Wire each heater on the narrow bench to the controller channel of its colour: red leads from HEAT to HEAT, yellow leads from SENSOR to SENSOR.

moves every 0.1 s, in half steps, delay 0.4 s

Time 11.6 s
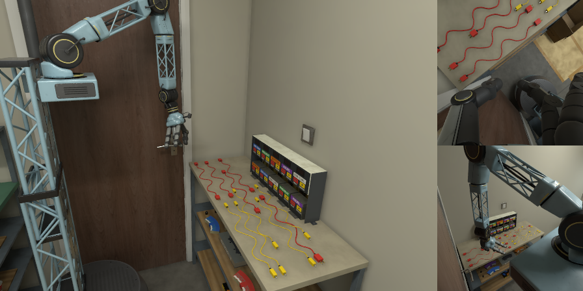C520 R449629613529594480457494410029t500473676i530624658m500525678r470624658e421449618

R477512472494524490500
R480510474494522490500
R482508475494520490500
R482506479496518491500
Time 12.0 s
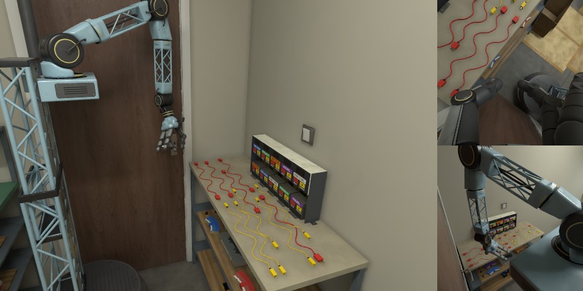C520 R444632607530591470439494421029t500473676i530624658m500525678r470624658e419454623

R484504483496516491500
R488504485495514493500
R490504485497510494500
R492502489497508496500
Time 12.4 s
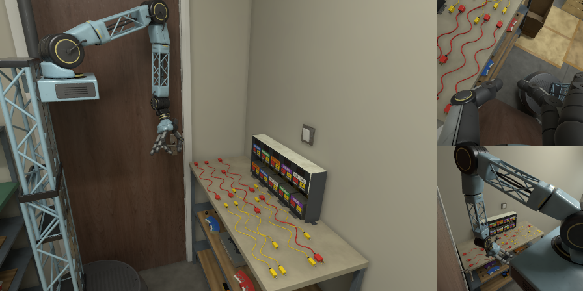C520 R439635601531587461425497434029t500473676i530624658m500525678r470624658e417459628

R494500490497506496500
R497500494499504497500
hold
hold
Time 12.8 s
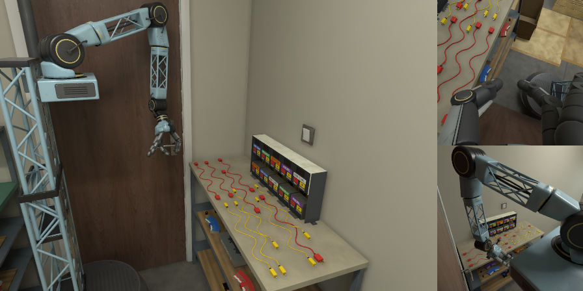C520 R437635598532584456420499440029t500473676i530624658m500525678r470624658e416462630

hold
B500500495
B500500486
B500500475
R502500496 B500500465
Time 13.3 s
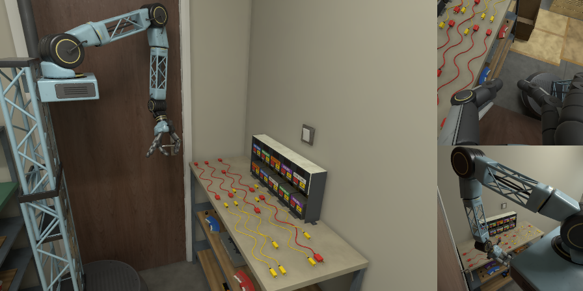C520 R436635597532583455419500442029t500473676i530624658m500525678r470624658e416462630

B500500455
B500500446
R501500498 B500500439
B500500434
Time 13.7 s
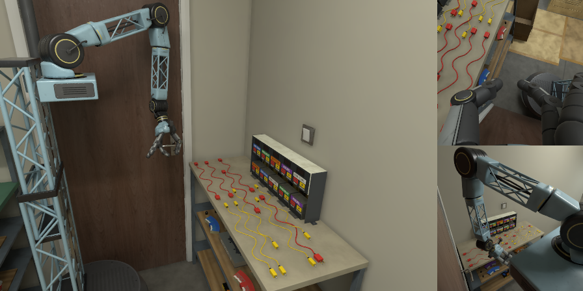C520 R439635593530583454416500445029t500473676i530624658m500525678r470624658e420462627

B500500429
B500500426
B500500425
B500500426
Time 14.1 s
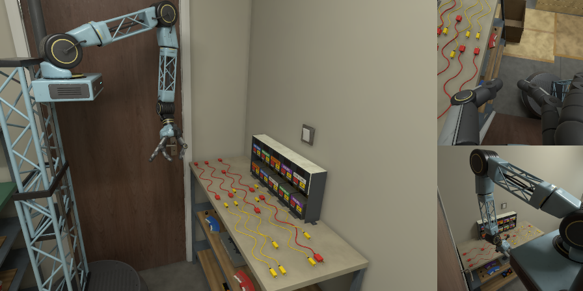C520 R447635571521583449408500461029t500473676i530624658m500525678r470624658e437462605

B500500428
B500500432
B500500437
B500500444
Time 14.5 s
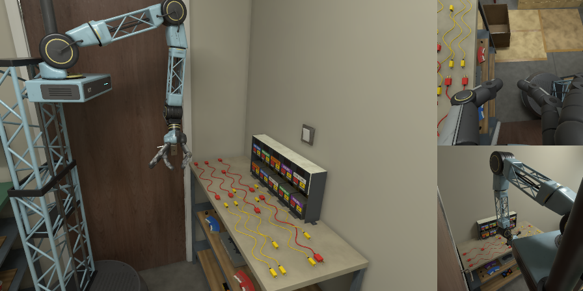C520 R452635547511583446402500480029t500473676i530624658m500525678r470624658e447462586

B500500452
B500500461
B500500470
B500500481
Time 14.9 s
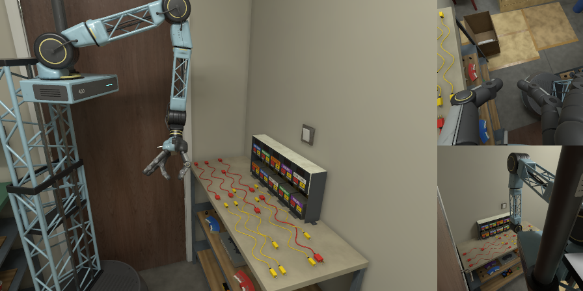C520 R452635518499584445400500503029t500473676i530624658m500525678r470624658e456462554

R499500502 B500500492
R500500504 B505500499
B515500500
B527500500
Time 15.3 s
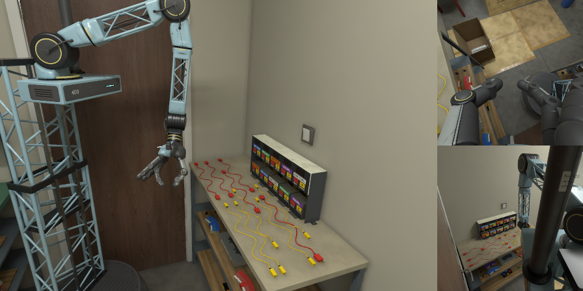C520 R450635505493584445401500513029t500473676i530624658m500525678r470624658e457462543

B538500501
B547500501
R501500498 B554500500
B560500500
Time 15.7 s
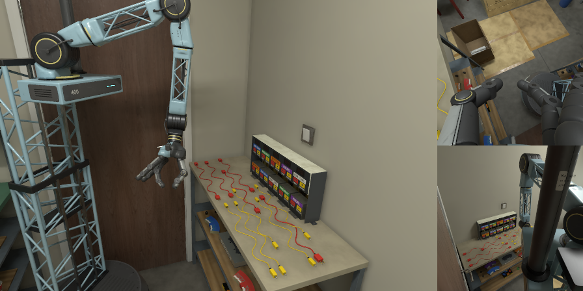C520 R453635503493583445401500514029t500473676i530624658m500525678r470624658e463462540

B564500500
B566500500
B565500500
B562500500
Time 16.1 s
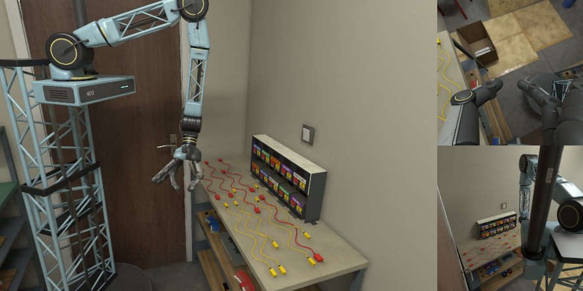C520 R473635496492583445401500514029t500473676i530624658m500525678r470624658e485462533

B558500500
B551500500
B543500500
B533500500
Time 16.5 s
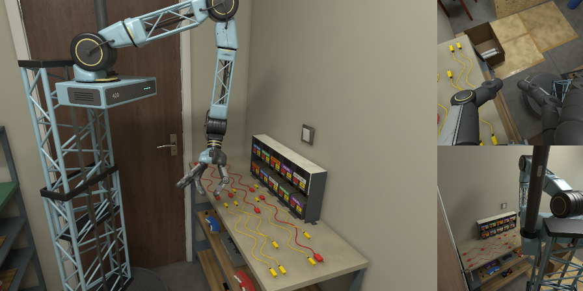C520 R500635487492583445401500514029t500473676i530624658m500525678r470624658e512462524

B522500500
B510500501
B502500506
B499500518
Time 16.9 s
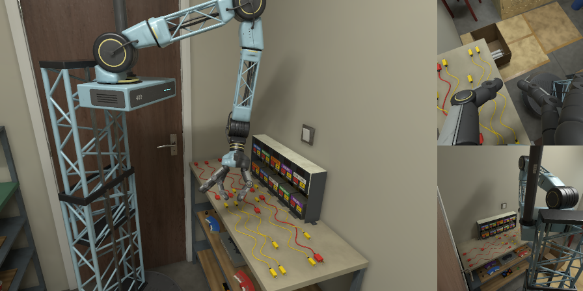C520 R520635481492583446401500514029t500473676i530624658m500525678r470624658e530462518

R499498502 B499500533
R503500504 B500500547
B500500557
B500500564
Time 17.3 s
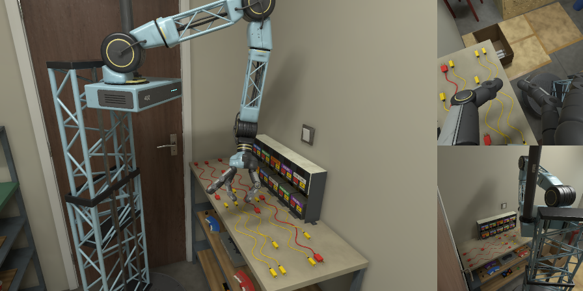C520 R524635480492584446401500514029t500473676i530624658m500525678r470624658e532462518

R497500501 B500500566
B500500565
R500500500 B500500561
B500500553
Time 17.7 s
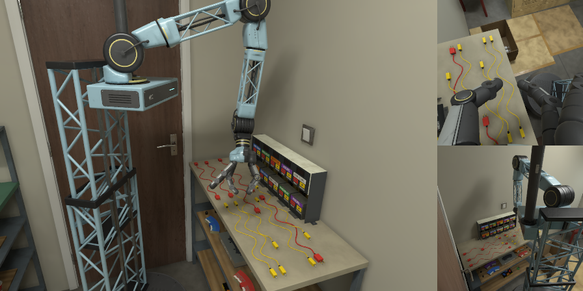C520 R527635497500584445400500500029t500473676i530624658m500525678r470624658e530462535

B500500541
B500500526
R502500496 B500500512
R503500495
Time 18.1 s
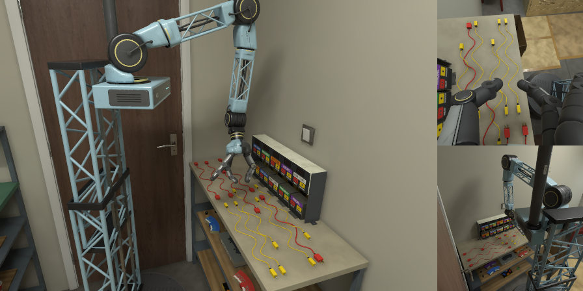C520 R527635524512583446402500479029t500473676i530624658m500525678r470624658e521462565

hold
hold
hold
R499500511
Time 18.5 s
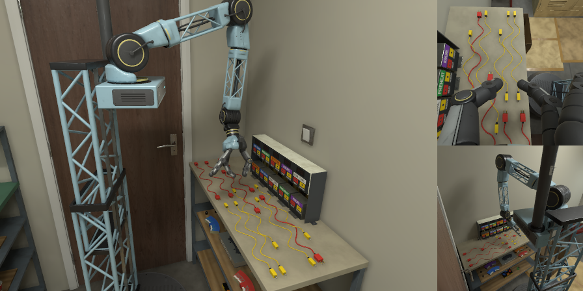C520 R526635533515583447404500473029t500473676i530624658m500525678r470624658e518462570

R499500524
R495498543
R494498558
R494494567
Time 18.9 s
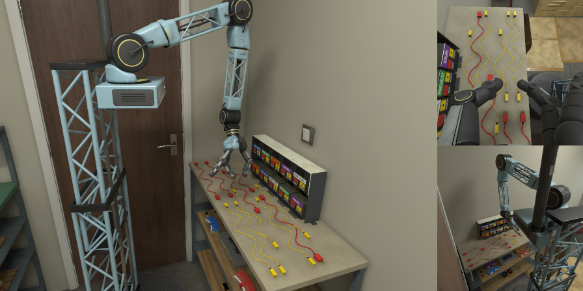C520 R526635532515583447404500473029t500473676i530624658m500525678r470624658e518462570

R494490571
R494484571
R492480570
R493478573
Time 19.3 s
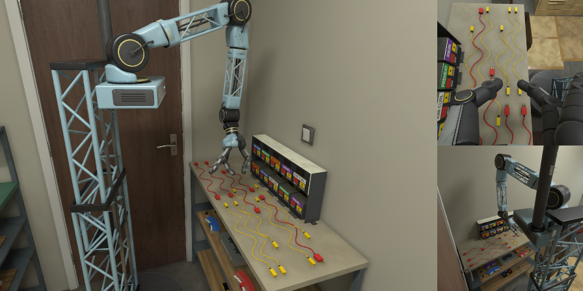C520 R525635543515583447404500473029t500473676i530624658m500525678r470624658e516462574

R491480572
R493484573
R493490569500498500500
R495506556
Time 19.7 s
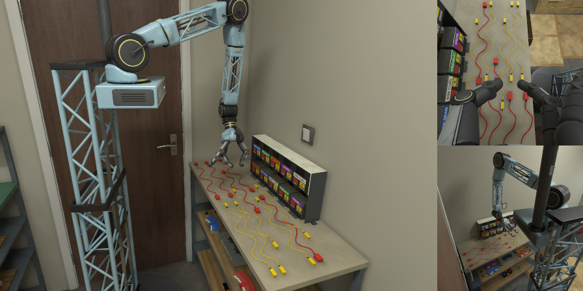C520 R523631558515583447404500473029t500473676i530624658m500525678r470624658e513459577

R496522541
R499528524
R501524512
R499518502
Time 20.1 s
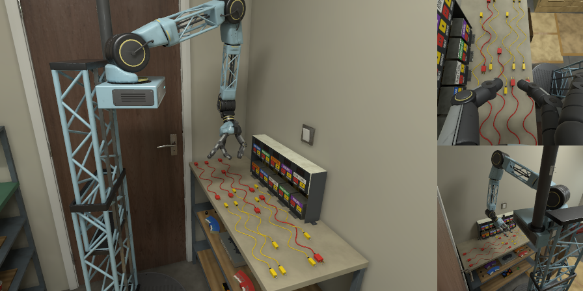C520 R522628574516583447404500472029t500473676i530624658m500525678r470624658e510460581

R500512500
R500508500
hold
hold
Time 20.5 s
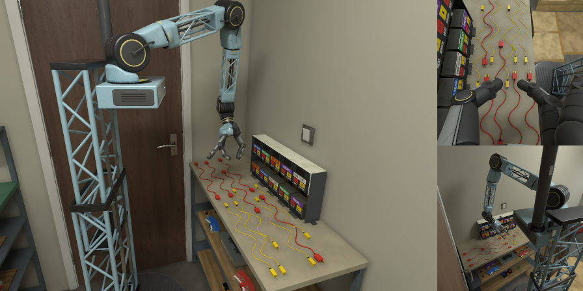C520 R521634578515583447404500472029t500473676i530624658m500525678r470624658e511465583

hold
hold
R510508498
R521516500
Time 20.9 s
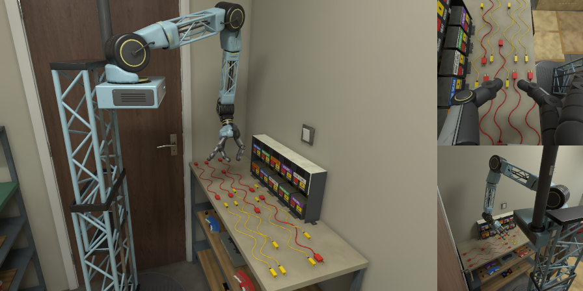C520 R521635579516583447404500472029t500473676i530624658m500525678r470624658e511466584

R531528501
R538540502
R541552499
R542558502
R547556505
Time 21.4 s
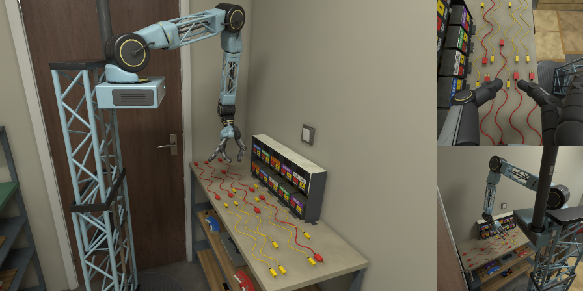C520 R524637579516583447404500472029t500473676i530624658m500525678r470624658e513470583

R553550507e514558499
R556548509e513556498
R552550509
R539548507
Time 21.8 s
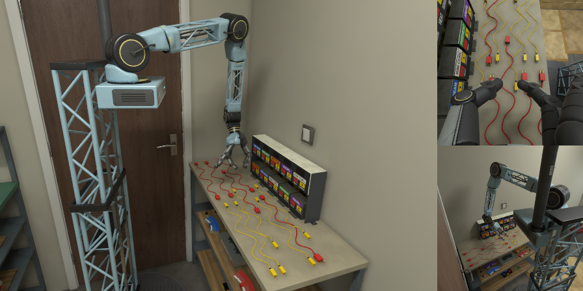C520 R533649579515583447404499472029t500473676i530624658m500525678r470624658e517483582

R526542507
R513534505
R506526501
R503518499
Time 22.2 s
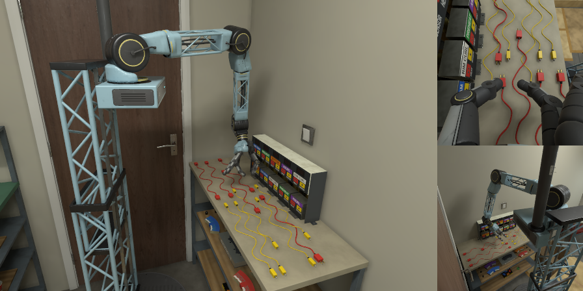C520 R544658581515583447404499472029t500473676i530624658m500525678r470624658e519492581

R500512500
R500508500
hold
hold
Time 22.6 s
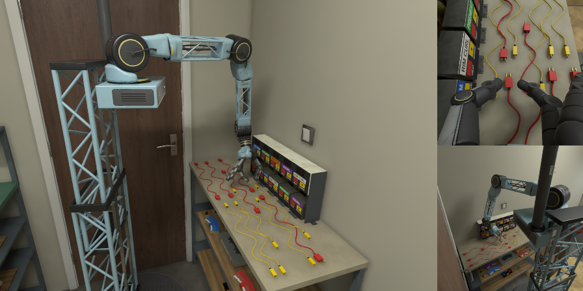C520 R548666582515583447404500472029t500473676i530624658m500525678r470624658e520501581

R500500500
hold
hold
R498508499
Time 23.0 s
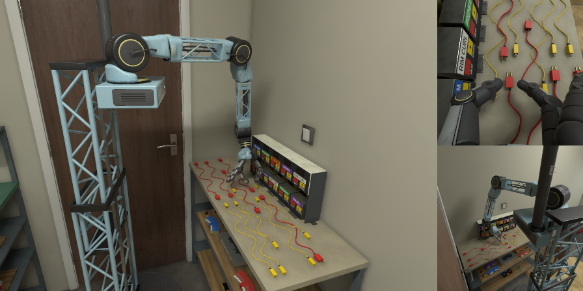C520 R548668582516583447404500472029t500473676i530624658m500525678r470624658e520503581

R496516498
R496522498
R498520499500498500500
R498518499
R498516499
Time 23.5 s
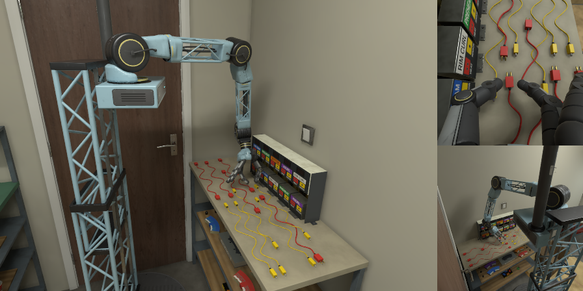C520 R547670582515583447404500472029t500473676i530624658m500525678r470624658e520504581

hold
hold
hold
hold
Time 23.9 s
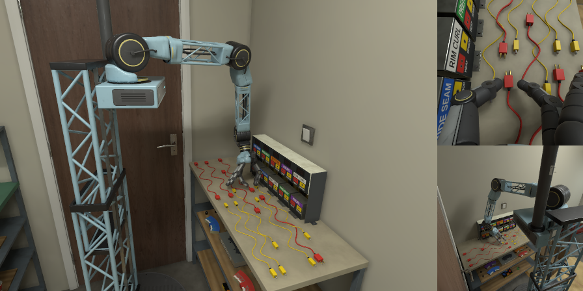C520 R547674582516583447404500471029t500473676i530624658m500525678r470624658e520507581

R501502498
R500508500
R500512500
R500512500
R500510500
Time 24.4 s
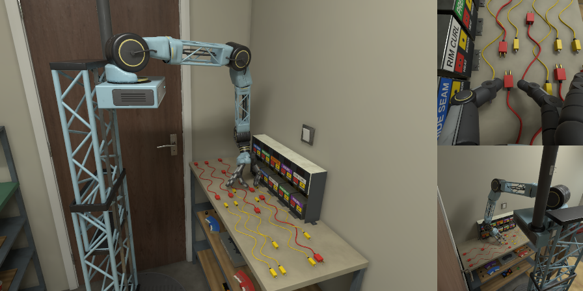C520 R547675582516583447404500471029t500473676i530624658m500525678r470624658e520509581

R500510500
R500510500
R500512500
R500512500
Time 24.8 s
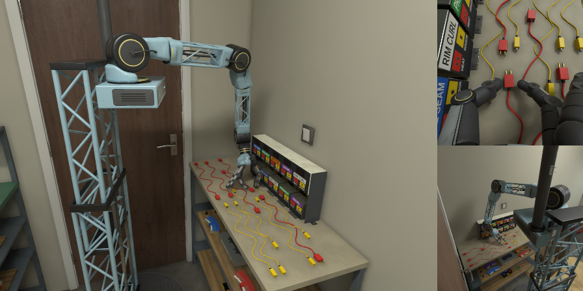C520 R547677582516583447404500471029t500473676i530624658m500525678r470624658e520511581

R500500500
Rt500499501
R499500497t500499501
hold
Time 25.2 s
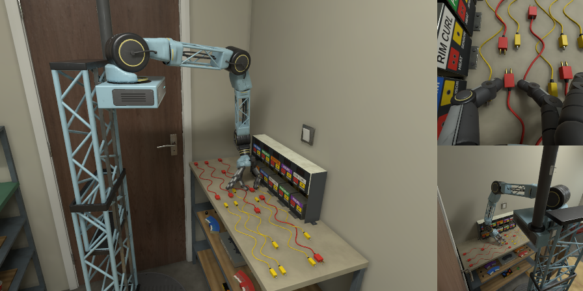C520 R547679582516583447404500471028t500474675i530624658m500525678r470624658e520513582

hold
hold
hold
Rt500504500m500497500
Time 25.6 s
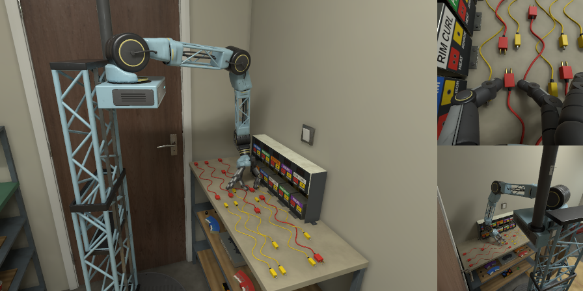C520 R547679582516583447404500471029t500473676i530624658m500525678r470624658e520513582

Rt500505500m500495500
Rt500505500
Rt500505500m500495500
Rt500503499m500496499
Rt500512496i500498502m500483494r500498502
Rt500521491i500495504m500470485r500495504
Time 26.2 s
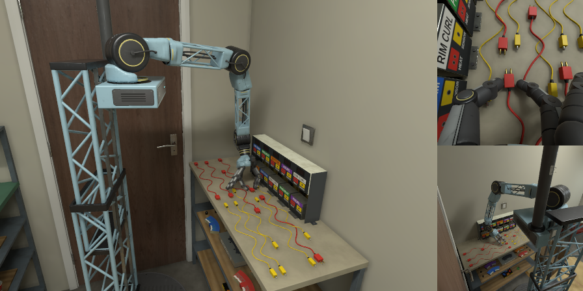C520 R547679582516583447404500471024t500475676i530624658m500522678r470624658e520513581

Rt500522490i500491507m500468484r500491507
Rt500516493i500491507m500478490r500491507
Rt500511496i500492506m500486494r500492506
R500502500t500512496i500492505m500483494r500492506
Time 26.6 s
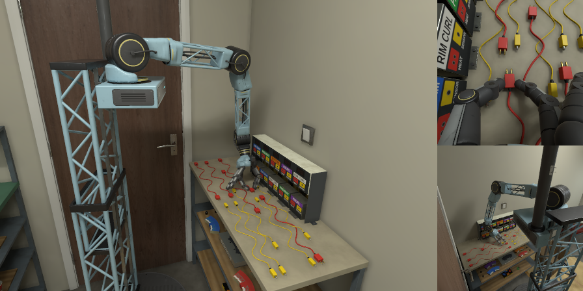C520 R547679582516583447404500471016t500478676i530622660m500518677r470622660e520513581

Rt500514494i500492505m500479491r500492505
Rt500517493i500492505m500475489r500492505
Rt500520492i500492505m500471486r500492505
Rt500522491i500492504m500468484r500492505
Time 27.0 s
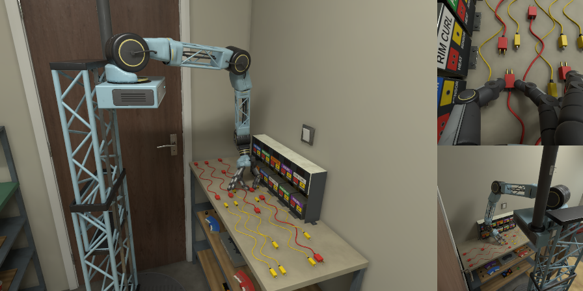C520 R547679582516583447404500471016t500479675i530611668m500518677r470615665e520513581

Rt500524489m500465481r500492505
Ri500502499r500499501
Ri500515491r500513489
Rr500514489
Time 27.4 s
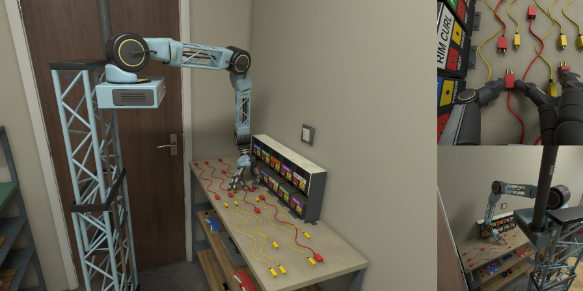C520 R547679582515584447404499471015t500479675i530603673m500518677r470612667e520513581

Ri500515490r500513489
Ri500514489r500509492
Ri500513490r500502498
Rr500501499
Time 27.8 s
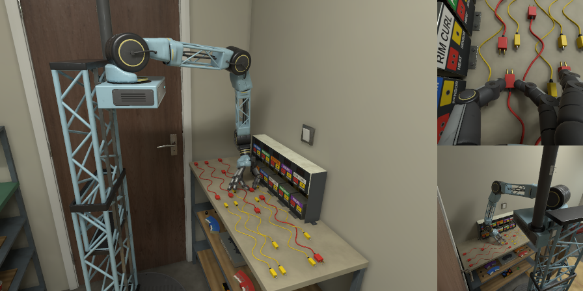C520 R547679582515584447404499471015t500480675i530610668m500518677r470621660e520513581

Rr500498501
hold
hold
R500494500
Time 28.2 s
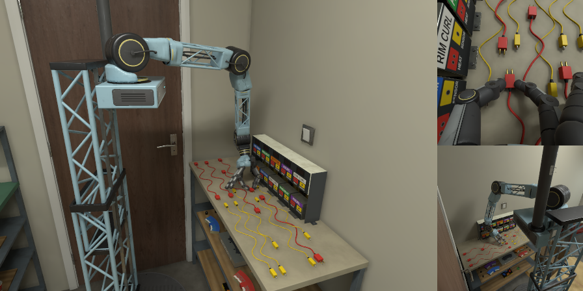C520 R547679582516583447404500471015t500480675i530626656m500518677r470627655e520513581

R499486502
R499472506500494500500
R495462513500488500500
R491464522500480500500
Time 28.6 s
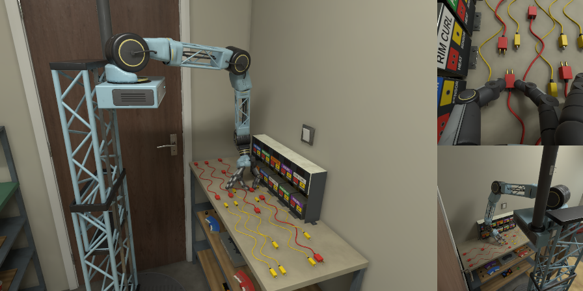C520 R547679582516583447404500471015t500480675i530625657m500518677r470625656e520513581

R489472530500472500500
R486480535500462500500
R482484538500456500500
R478490538500454500500
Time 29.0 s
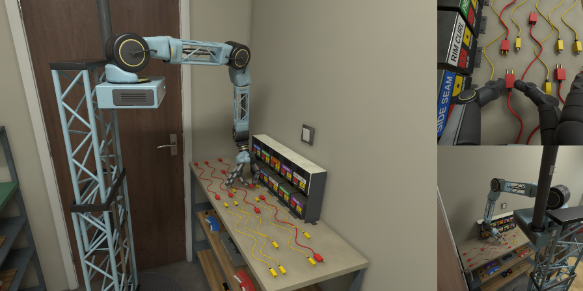C520 R546672585521584449407500463015t500480675i530625657m500518677r470625656e518505584

R480492537498454499500
R480494537498454499500
R479494536500454500500e448482552
R479494536502452501500e451482546
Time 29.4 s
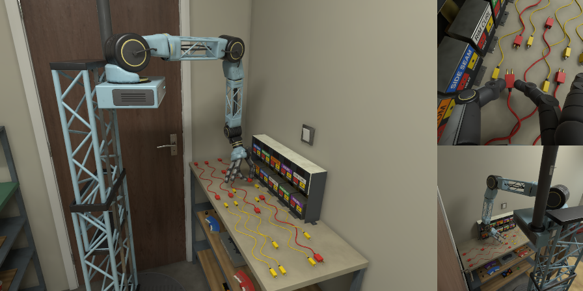C520 R543669593535584458423500436015t500480675i530625657m500518677r470625656e511499594

R479492536500452500500e462486534
R481494535500454500500e472488523
R483496536500454500500
R483494536500454500500
